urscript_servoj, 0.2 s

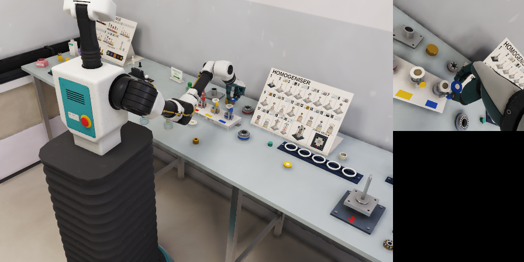R joints 50 -4 62 -13 -76 15, 682 -218 140, 0 0 -100, 97 -24 0, 30, tips 15 23 125, 24 68 125, 7 68 126, -10 41 62, -21 39 56. Torso joints 391. Base. Camera -822 -894 1017, 72 42 -55, 52 -86 2
servoj([0.8806, -0.0715, 1.0875, -0.2186, -1.3296, 0.2623])
rq_move(174)
set_thumb([0.015, 0.023, 0.125])
set_index([0.024, 0.068, 0.125])
set_middle([0.007, 0.068, 0.126])
set_ring([-0.010, 0.041, 0.062])
set_little([-0.021, 0.039, 0.056])
set_torso([0.391])
set_base([0.000, 0.000, 0.0000])

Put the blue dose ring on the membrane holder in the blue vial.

servoj([0.8849, -0.1023, 1.0399, -0.2479, -1.2880, 0.2872])
rq_move(214)
set_thumb([0.015, 0.028, 0.124])
set_index([0.023, 0.066, 0.125])
set_middle([0.007, 0.066, 0.125])
set_base([0.000, 0.000, -0.0003])
